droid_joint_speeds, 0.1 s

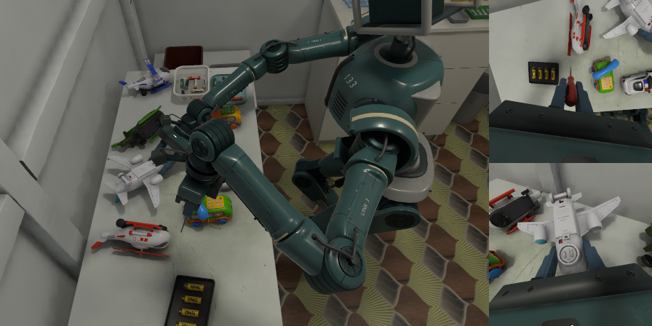R joints 80 -12 -100 43 -89 19 -8, 622 230 794, 47 70 -53, 86 -51 8, 46. L joints 97 80 -70 108 -95 105 20, 417 443 980, 26 14 -96, -6 -99 -16, 17. Torso joints 257. Base. Camera 216 783 1614, 15 -60 -79, -97 -24 0

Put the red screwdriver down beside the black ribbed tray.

[-0.01, 0.00, 0.01, -0.01, 0.01, 0.00, -0.02, 0.67, -0.02, 0.63, 0.10, 0.02, 0.07, 0.14, -2.00, 0.88, 0.000, 0.000, 0.000, 0.00]
